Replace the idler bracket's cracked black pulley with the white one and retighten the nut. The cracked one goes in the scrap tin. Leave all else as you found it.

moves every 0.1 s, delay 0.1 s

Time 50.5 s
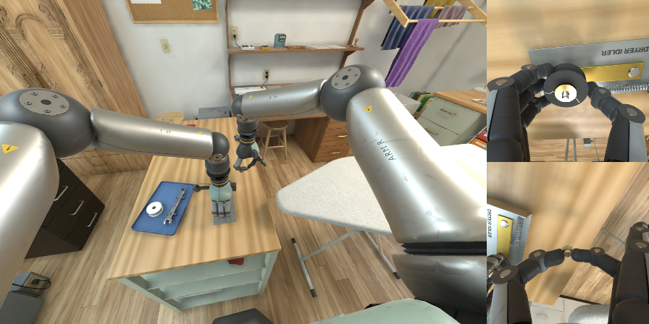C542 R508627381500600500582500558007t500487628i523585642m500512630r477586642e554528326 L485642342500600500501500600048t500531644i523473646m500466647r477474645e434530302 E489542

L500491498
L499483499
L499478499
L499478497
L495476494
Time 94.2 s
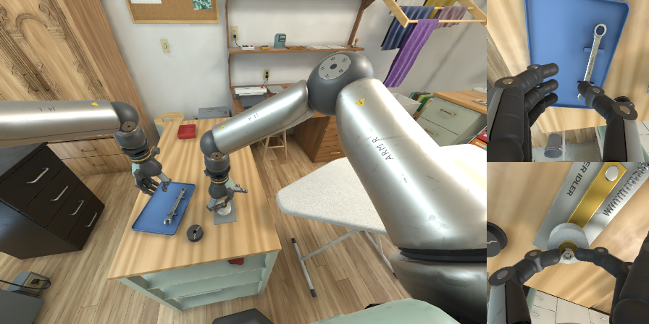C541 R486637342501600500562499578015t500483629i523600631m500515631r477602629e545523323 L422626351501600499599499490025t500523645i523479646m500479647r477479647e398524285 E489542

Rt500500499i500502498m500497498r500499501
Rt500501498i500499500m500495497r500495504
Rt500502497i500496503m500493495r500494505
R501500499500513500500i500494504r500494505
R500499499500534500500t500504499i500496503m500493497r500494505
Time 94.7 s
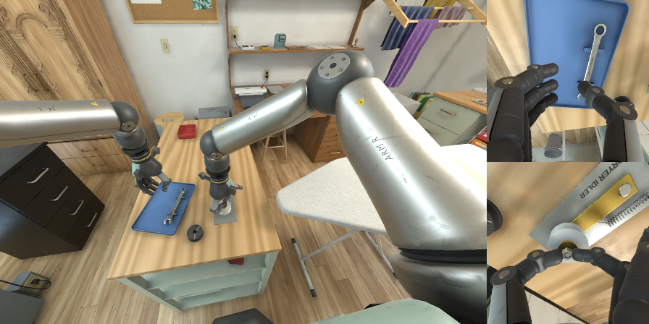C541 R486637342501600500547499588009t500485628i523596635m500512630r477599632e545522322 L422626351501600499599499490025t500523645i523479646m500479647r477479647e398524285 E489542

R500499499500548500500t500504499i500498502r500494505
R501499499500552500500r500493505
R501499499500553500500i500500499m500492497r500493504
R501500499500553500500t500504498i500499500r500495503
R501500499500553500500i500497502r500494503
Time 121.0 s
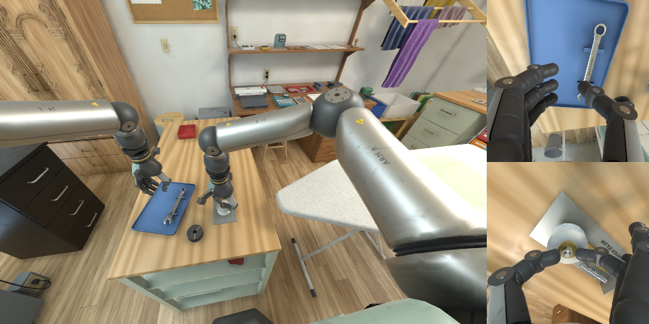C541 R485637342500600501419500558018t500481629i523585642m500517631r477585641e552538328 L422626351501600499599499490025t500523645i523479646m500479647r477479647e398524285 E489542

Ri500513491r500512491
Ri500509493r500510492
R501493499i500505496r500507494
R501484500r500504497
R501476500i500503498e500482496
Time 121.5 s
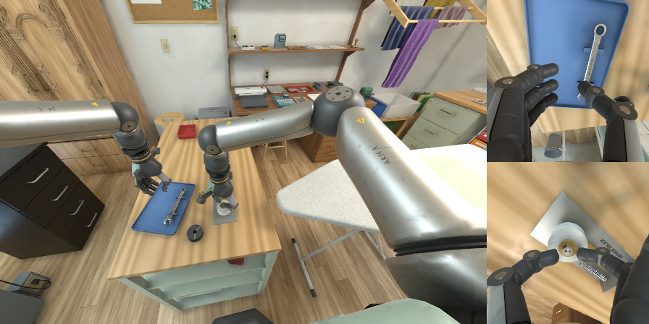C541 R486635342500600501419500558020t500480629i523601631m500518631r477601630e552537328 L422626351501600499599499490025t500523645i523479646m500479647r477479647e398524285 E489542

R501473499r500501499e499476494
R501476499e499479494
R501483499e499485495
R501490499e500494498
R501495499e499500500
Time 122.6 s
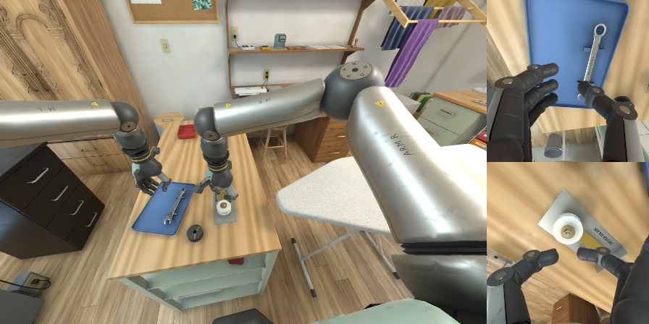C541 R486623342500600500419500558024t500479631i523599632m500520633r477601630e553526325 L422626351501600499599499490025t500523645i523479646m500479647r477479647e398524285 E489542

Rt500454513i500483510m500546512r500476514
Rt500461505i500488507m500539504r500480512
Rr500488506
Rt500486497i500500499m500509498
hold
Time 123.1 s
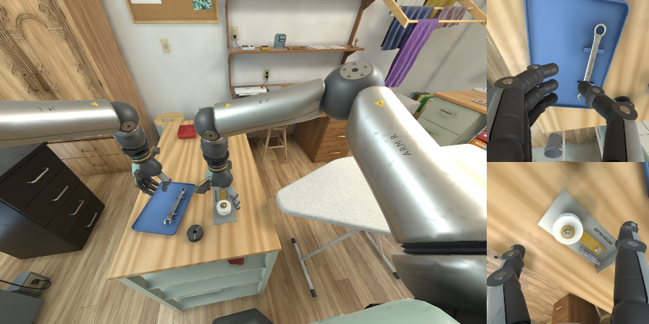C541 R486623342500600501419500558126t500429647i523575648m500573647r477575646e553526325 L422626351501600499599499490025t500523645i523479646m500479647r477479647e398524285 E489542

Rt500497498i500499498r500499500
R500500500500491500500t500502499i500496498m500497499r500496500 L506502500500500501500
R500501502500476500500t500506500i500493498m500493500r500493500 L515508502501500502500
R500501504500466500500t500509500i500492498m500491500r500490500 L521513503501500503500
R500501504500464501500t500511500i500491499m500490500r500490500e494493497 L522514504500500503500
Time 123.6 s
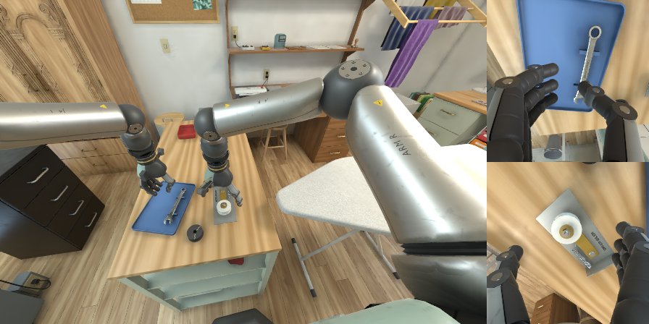C541 R485624343501600501407500537120t500430645i523567647m500568647r477568647e552526325 L426629352499600500599501490025t500523645i523479646m500479647r477479647e400525287 E489542

R499501503500463501500t500509500i500490500m500490500r500490500e494491496 L521512504501501503500
R500501503500463500500t500507500i500490500m500490500r500490500 L518510502501501503500
R500501502500464500500t500506500i500489500m500489500r500489500 L512507501
R499501503500464500500t500506500i500489500m500489500r500489500
R499501504500463500500t500507499i500489500m500489500r500489500
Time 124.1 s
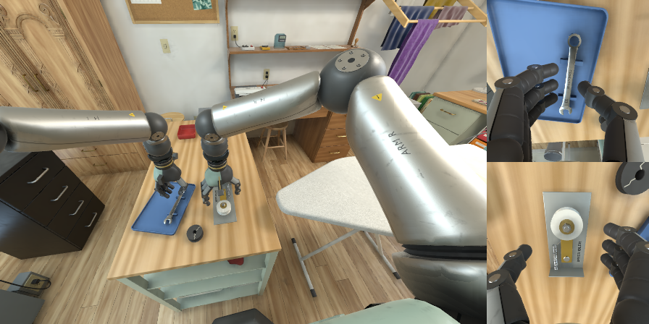C541 R485625345500600500405500468092t500442646i523552647m500552647r477552647e550522323 L435635354494600500599506489025t500523645i523479646m500479647r477479647e408528293 E489542

R499501503500463500500t500508499i500489500m500489500r500489500e492492495
R499501503501464501500t500508500i500489500m500488500r500488500
R499500503501463501500t500509500i500488500m500488500r500488500
R500501503501463501500t500510500i500488500m500488500r500488500
R500501504501464502500t500510500i500488500m500488500r500488500e500500500
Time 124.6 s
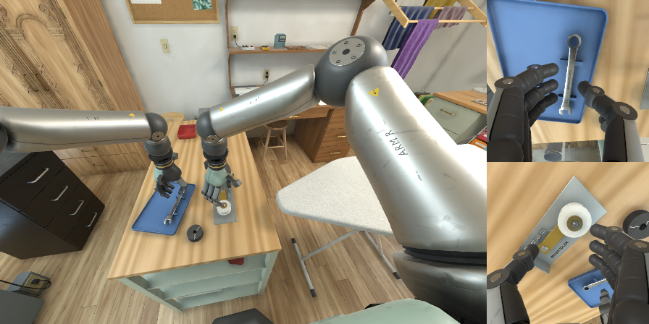C541 R484626347499600500449500414064t500453645i523535647m500535647r477535647e546518321 L435634354495600501599505489025t500523645i523479646m500479647r477479647e408528293 E489542

R500501503501464502500t500510500i500488500m500488500r500488500e502502501
R500501503501463503500t500510500i500488500m500488500r500488500e504504503
R500501503502463503500t500511500i500489500m500489500r500489500e506504503
R500501503502463504500t500512500i500495500m500494500r500494500e507506504
R500501503502463504500t500512500i500496500m500496500r500496500e508506504
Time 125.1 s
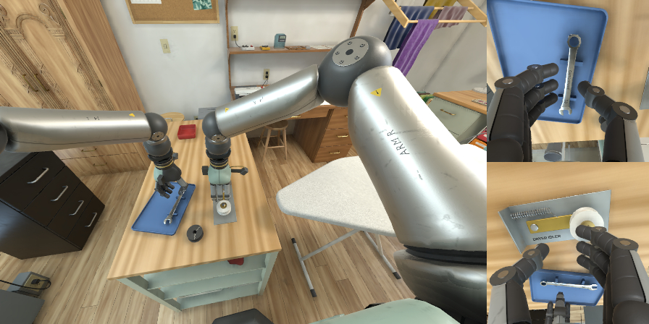C541 R483627349494600500516501401033t500467645i523518647m500518647r477518647e548518321 L435634354495600501599505489025t500523645i523479646m500479647r477479647e408528293 E489542

R500501504503463504500t500513500e509508505
R500502504503464505500t500504500e510508505
R500502503503464506500t500509497i500494498m500495498r500494498e511508505
R501501504503464506500t500503500i500499500m500500499r500500499e510508504
R500501503502464506500t500503500m500501500r500501500e508507503
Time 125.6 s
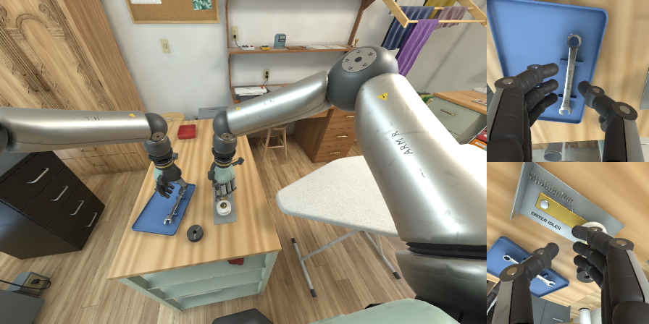C541 R483628352485599498575510434015t500480644i523513646m500513646r477513646e554521323 L435635354495600501599505489025t500523645i523479646m500479647r477479647e408529293 E489542

R500501504502464507500t500508497i500497499m500497499r500497499e508509504
R500501504502464508500t500501500i500502500m500501500r500501500e506511505
R500501504502463508500t500502500i500500499m500499500r500499500e504512505
R500501504503463508500t500499502i500503501m500502501r500503501e499510504
R500502503502464507500r500502501e496510503
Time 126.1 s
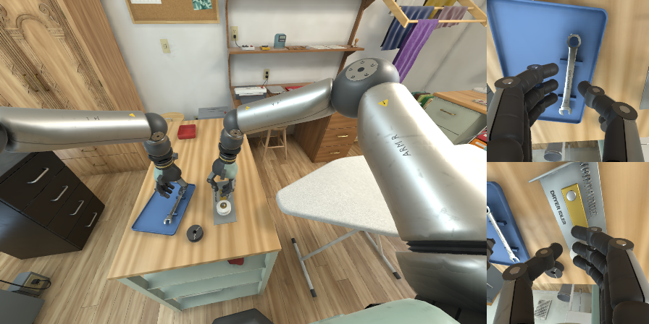C541 R482629354476596488597524498012t500484644i523513646m500513646r477513646e558525325 L435635354495600501599505489025t500523645i523479646m500479647r477479647e408529293 E489542

R500501504502464507500
R499501504502464508500e488512503
R498501504502464508500e486513503
R499502503502467507500e482510501
R499501503502471506500
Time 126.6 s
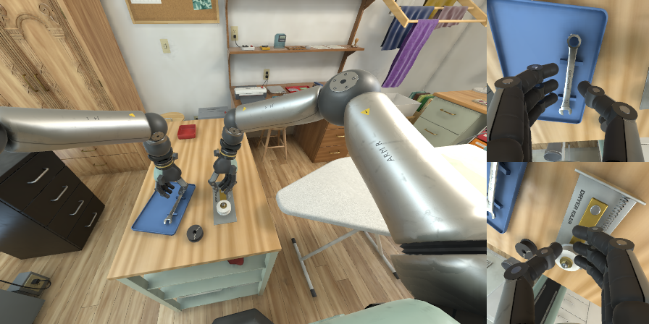C542 R481630357476593474573535559013t500483645i523515647m500514646r477515647e554530326 L435635354495600501599505489025t500523645i523479646m500479647r477479647e408528293 E489542

R500500501501481504500
hold
hold
R501499499500500500500
hold
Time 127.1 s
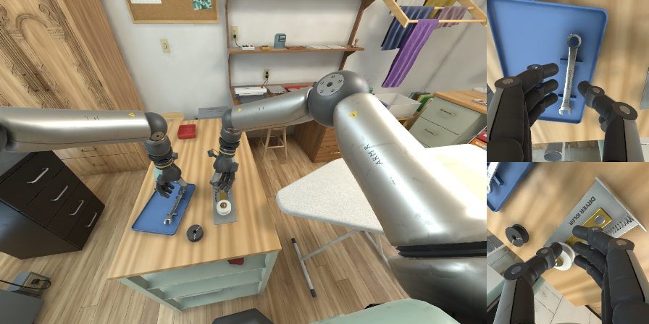C541 R481630357478593470556538574013t500484645i523515647m500514646r477515647e549530326 L435634354495600501599505489025t500523645i523479646m500479647r477479647e408528293 E489542

L500501497500500501500
L499510490500501503500
L499519485501502504500e493517502
L499520486501502503500
L499518490500501502500
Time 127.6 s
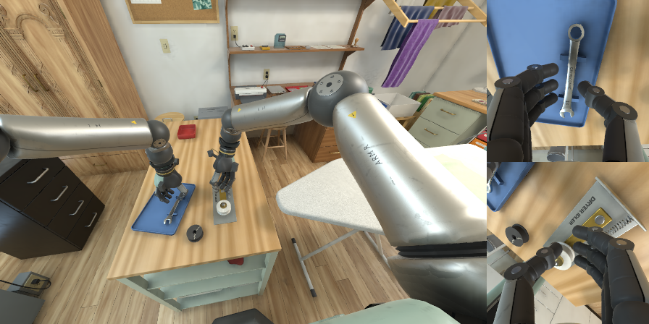C541 R481630357478593470556538574013t500484645i523515647m500514646r477515647e549530326 L434640350491600501599509487025t500523645i523479646m500479647r477479647e406531293 E489542

L500515495500501501500
L501512498
L501506499
hold
hold
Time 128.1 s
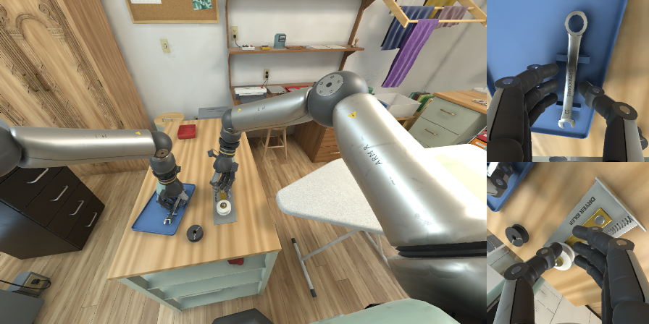C541 R481630357478593470556538574013t500484645i523515647m500514646r477515647e549530326 L434647348489599501598511486025t500523645i523479646m500479647r477479647e405536294 E489542

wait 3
L501500499t500498500i500501500m500502500r500502500
Lt500495500i500504500m500505500r500505500
Lm500505500r500505500
Lt500495500i500504500m500505500r500505500
Lt500495500i500504500m500505500r500505500
Lt500495500i500504500m500505500r500505500
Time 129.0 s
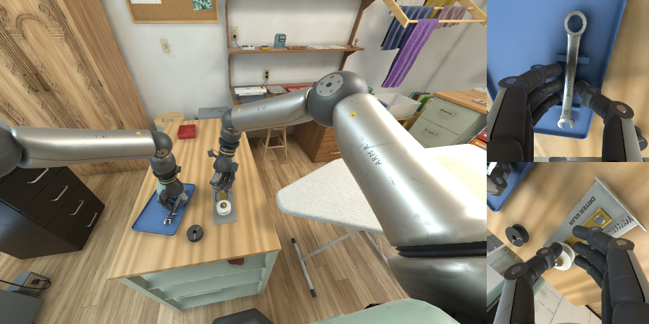C541 R481630358478593470556538574013t500484645i523515647m500514646r477515647e549530326 L434647348490599502598511486015t500517645i523483646m500485647r477485647e405536294 E489542

Lt500495500i500504500m500505500r500505500
Lt500501500i500504500m500501500r500501500
Li500502500
Lt500496499i500501500m500503499r500503499
Lt500492497i500501499m500505498r500505498
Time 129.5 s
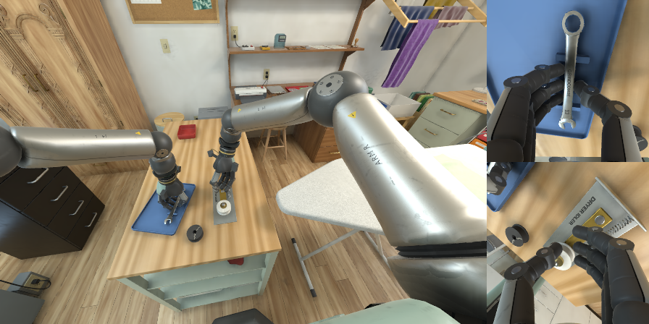C541 R481630358478593470556538574013t500484645i523515647m500514646r477515647e549530326 L434647348489599502598511486011t500516645i523487647m500487647r477487647e405536294 E489542

Lt500490497i500502499m500505498
L500499499i500503498m500505498
L500494499
L500488499
L501486499
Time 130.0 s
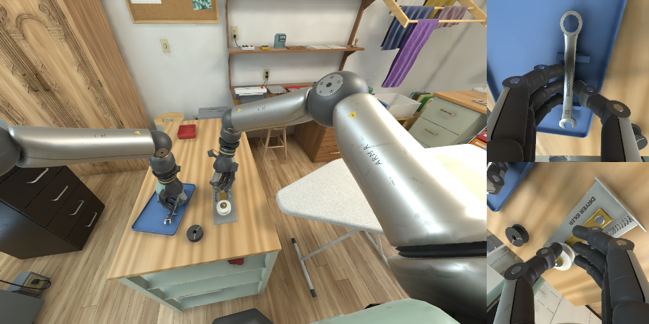C542 R481630357478593470556538574013t500484645i523515647m500514646r477515647e549530326 L434645348489599502598511486009t500515645i523487646m500488647r477488647e405536294 E489542

R501499498 L501487499
hold
hold
L500499499
hold
R501501499 L501496499
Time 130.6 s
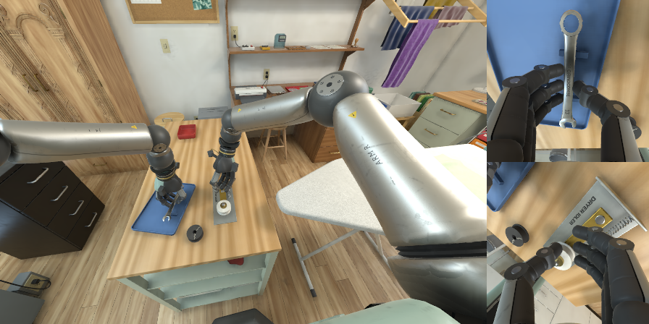C542 R481630357478593470556538574013t500484645i523515647m500514646r477515647e549530326 L434642348489599501598511486009t500515645i523487646m500488647r477488647e405533293 E489542

R501510498501500500500 L501486498
R500519498 L502475497501497500500
R500520498 L508474494501487499500
R500517499 L515479490501476499500
R501515499 L520488488501468499500
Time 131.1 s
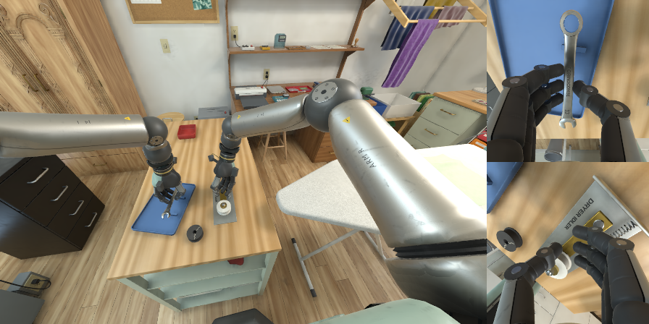C541 R481637357478593470556537574013t500484645i523515647m500514646r477515647e548534327 L436633347490599502599510494009t500515645i523487646m500488647r477488647e404529291 E489542

R501513499 L522496487501464498500
R501507499 L522500486501462498500e505503504
L522501485501463498500e506498503
L523500485501463498500e504502503
Rr500503501 L523500486501463498500e505500503
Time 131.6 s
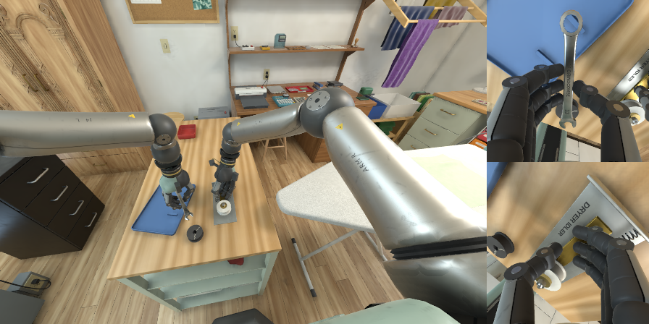C541 R481642357478593470556537574013t500484645i523515647m500514646r477513646e547538327 L447631340493600499582506557009t500515645i523487646m500488647r477488647e405529292 E489542

L522500486501463498500e506500503
Rr500504501 L521499486501463499500e503505503
L522500486501462499500e502509504
Rr500505502 L522500486500462498500e507501504
L522500486500463498500e508500504
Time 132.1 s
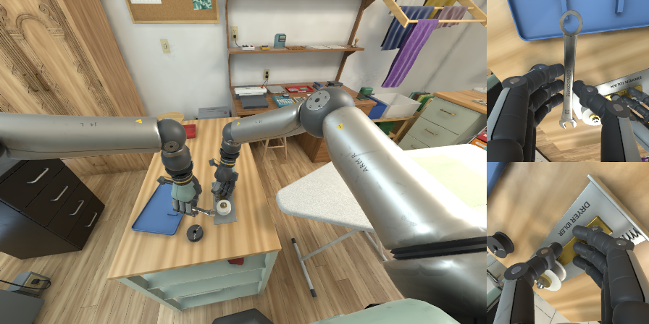C541 R481642357478593470556537574013t500484645i523515647m500514646r477513646e547537327 L459631333498600498525502597009t500515645i523487646m500488647r477488647e406531293 E489542

Rr500505502 L521500486500463499500e505505504
Rr500506502 L522500486500463499500
L522500486500463499500e508503505
L522500486500462499500e511499505
Rr500507502 L522499486499463499500e509502505
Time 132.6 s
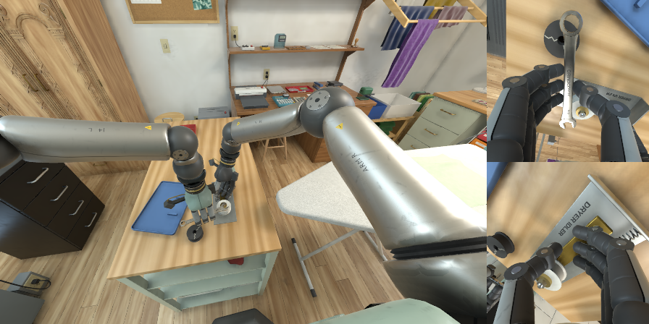C541 R481642357478593470556537574013t500484645i523515647m500514646r477513646e547537327 L472632326502600499456502590009t500515645i523487646m500488647r477488647e410532295 E489542

R501501499 L522500486499463498500e509509506
L522500486499463499500e509507506
L522500486499463499500e513498505
Rr500508502 L522500486499462499500e514499505
L521501487499462499500e512506506
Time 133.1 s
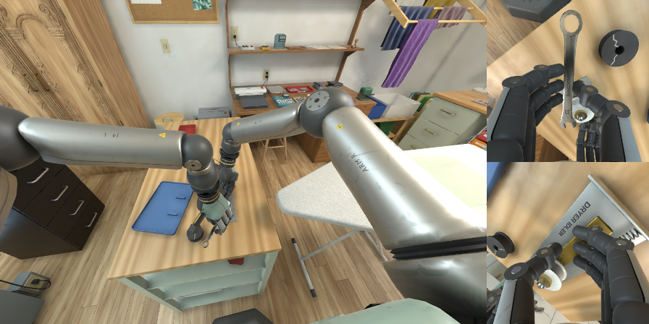C541 R481642357478593470556537574013t500484645i523515647m500514646r477513646e547538328 L484632319505600500408504539009t500515645i523487646m500488647r477488647e416533298 E489542

L520503488499465498500
Rr500508502 L512508496500477499500
Rr500509502 L503512503500490500500
L499508504500496500500
hold
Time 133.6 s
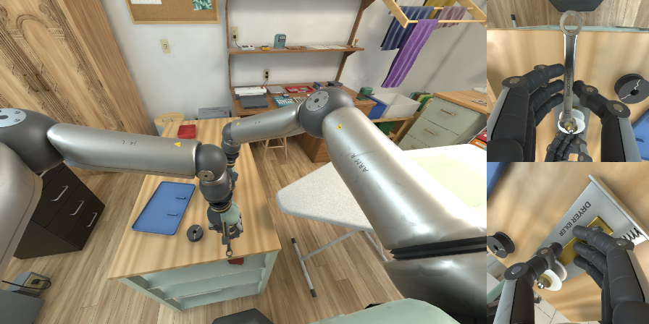C541 R481642357478593470556537574013t500484645i523515647m500514646r477514646e547538328 L492636316506600501401506490009t500515645i523487646m500488647r477488647e420537301 E489542

hold
Rr500510503
hold
R501504499
R501507499
R501509498
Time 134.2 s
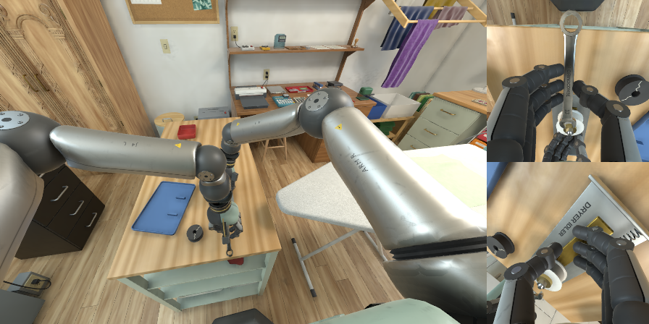C541 R480642358478593471556537574013t500483645i523515647m500514646r477513646e546538328 L491637316506600502401506489009t500515645i523487646m500488647r477488647e420538301 E489542

R501511498r500512504
R501513497
R501515497m500502501r500515505
Rr500517506
Ri500504501m500505502r500520506
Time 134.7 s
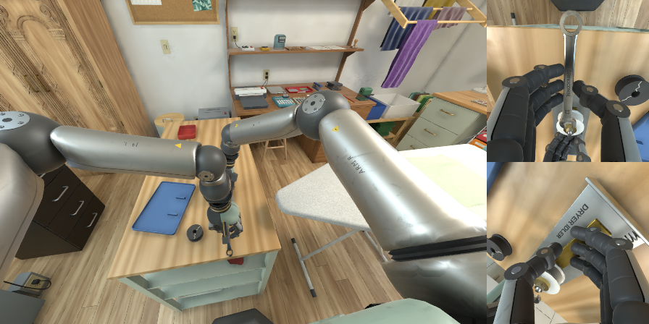C541 R480644359479593471556536575010t500483645i523512645m500511645r477508644e545539328 L491637316506600502401506489009t500515645i523487646m500488647r477488647e420538302 E489542

Ri500505502r500521507
Rm500507503r500523507
Ri500506502m500508503r500524507 L500500501
R501516496i500506502m500508503r500525506 L500501504
R501517496i500507502m500509503r500526506 L500501507501500500500
R501519496i500507503m500509504r500528507 L499501508
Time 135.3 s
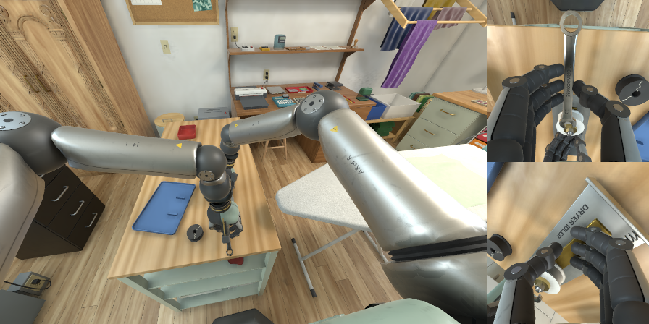C541 R480643359479594472556535575011t500483645i523512645m500512645r477509645e545539328 L491637317506600502401506489009t500515645i523487646m500488647r477488647e420538302 E489542

Ri500508503m500510504r500529507 L499501507
Rm500511504r500530506
Ri500509503m500512504r500532506
Rm500512505r500533507
Ri500510504m500513505r500534506
Ri500510504m500513505r500535506
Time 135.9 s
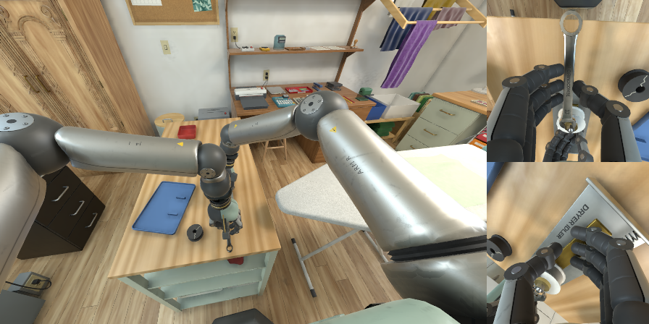C541 R480643359479594472557535575011t500483645i523513646m500512645r477509645e544539329 L491637320506600503401506489009t500515645i523487646m500488647r477488647e420539303 E489542

Ri500510504m500514505r500536506 Lt500491496i500502500
Ri500511504m500514505r500537506 L499500502
Rm500515505r500537505 L499501503
Rr500538505
Rm500515505 Lt500492497i500504499m500506498
Ri500511503r500538504
